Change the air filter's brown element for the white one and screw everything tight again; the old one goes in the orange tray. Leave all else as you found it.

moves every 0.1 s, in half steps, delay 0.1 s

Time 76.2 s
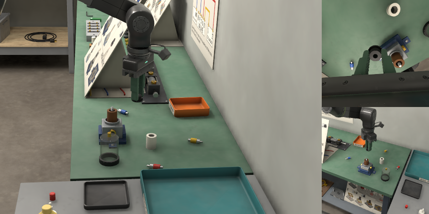C524 R489655614500600500454500411023e409545618

R536588518501538498500
R520590510499538497500
R507578503499538497500
R502560501501536498500
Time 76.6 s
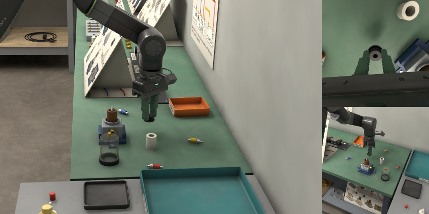C524 R496674617500600500431500428023e422556622

R498540499500524500500
R498524499
R498512499
hold
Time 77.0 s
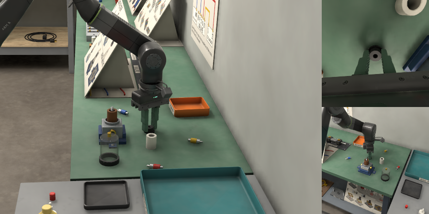C524 R497682617500600500421500438023e427561623

hold
R498500499500500500523
hold
hold
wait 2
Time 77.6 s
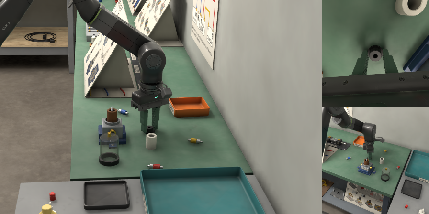C524 R497682617500600500421500438046e428562623

hold
R497482501
R498456499
R493428497500508500500
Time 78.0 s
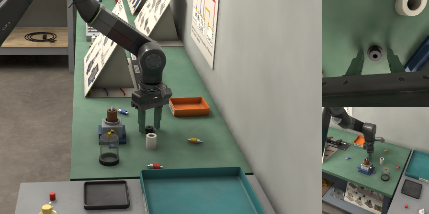C524 R497680617500600500421500438046e426559622

R485406494500524500500
R470400488500534500500
R450410479500538500500
R432430470500540500500
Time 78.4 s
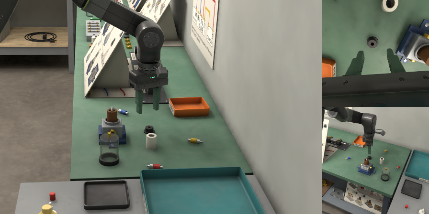C524 R493663616500600500413500451046e417551621

R416452463500540500500
R412478462500538500500
R418502464500538500500
R439530474499538502500
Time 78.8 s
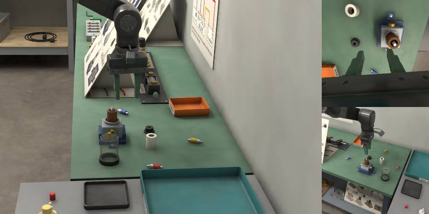C524 R475653608501600500402501482046e399539615

R468558488499538502500
R489564496500540500500
R496550499500540500500
R498528499500530500500
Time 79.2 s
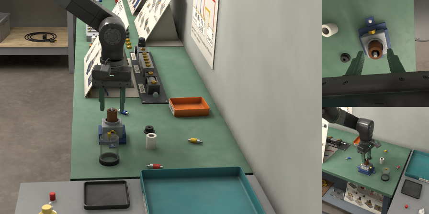C524 R469664605500600500401500511046e403541615

hold
R497500501
R497498501500500500500
hold
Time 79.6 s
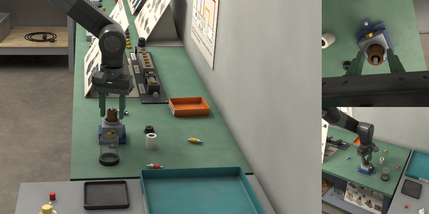C524 R469666605500600500402500521046e404542615

R498498499500500500460
R498498499500500500460
R498498499500500500460
R497498501500500500460
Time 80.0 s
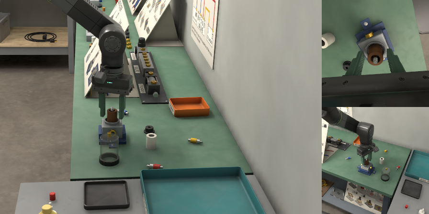C524 R469666605500600500402500521034e404542615

R497498501500500500471
hold
R498486499
R498464499
